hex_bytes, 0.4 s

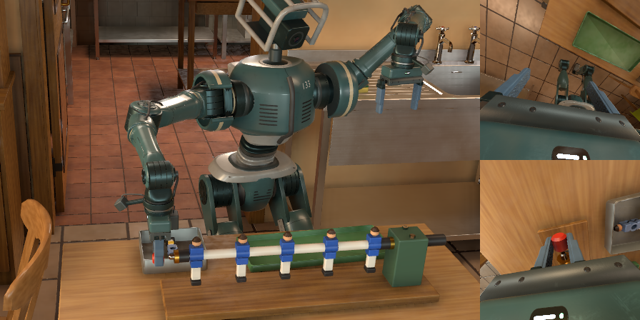R -151 847 1404, 0 100 -1, -19 1 98, 27. L 476 612 1885, 0 100 0, -91 0 -41, 110. Base. Camera 984, 2 39 92, 100 -5 0

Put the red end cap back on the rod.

7D18097F3800800800FFE800800800800800800000800800800
